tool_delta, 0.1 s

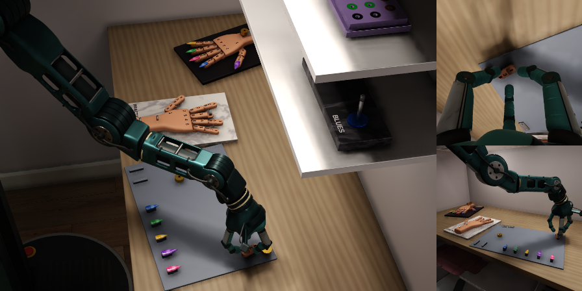R 76 1338 961, 6 100 3, -84 4 54, 36, tips 0 -26 152, 23 13 152, -22 13 152. Base. Camera 1389, 0 72 70, 100 0 0

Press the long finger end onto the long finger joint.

R500500503500500500499t500501500i499500500m500500500 B500500500
